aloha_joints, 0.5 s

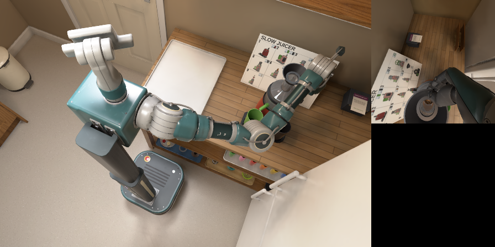R joints 43 60 -4 70 47 -99 95, 554 -574 1196, 48 43 -77, -15 -82 -56, 0, tips 15 42 124, 24 51 125, 6 52 125, -10 42 56, -22 42 51. Torso joints 875. Base. Camera -212 -374 2151, 35 17 -92, 43 -90 0
[0.744, 1.050, -0.073, 1.219, 0.829, -1.722, 1.664, 0.00, 0.015, 0.042, 0.124, 0.024, 0.051, 0.125, 0.006, 0.052, 0.125, -0.010, 0.042, 0.056, -0.022, 0.042, 0.051, 0.875, 0.000, 0.000, 0.000]

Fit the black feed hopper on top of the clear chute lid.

[0.740, 1.050, -0.071, 1.220, 0.829, -1.719, 1.665, 0.00, 0.014, 0.042, 0.124, 0.024, 0.050, 0.125, 0.006, 0.051, 0.125, -0.010, 0.042, 0.056, -0.022, 0.042, 0.051, 0.876, 0.000, 0.000, -0.001]
